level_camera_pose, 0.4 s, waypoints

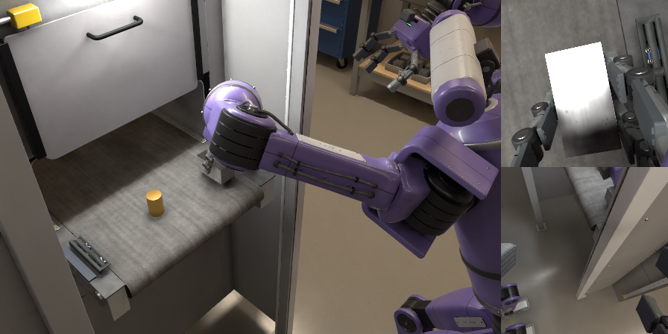R 299 594 1057, -69 68 -25, -31 4 95, 128. L -100 845 1039, -26 93 24, 68 0 73, 50. Camera 904, 0 64 77, 100 1 0
R575649514431568475469504595128 L475711510474593524568500573050

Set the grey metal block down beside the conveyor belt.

L475711510474593525568500573037
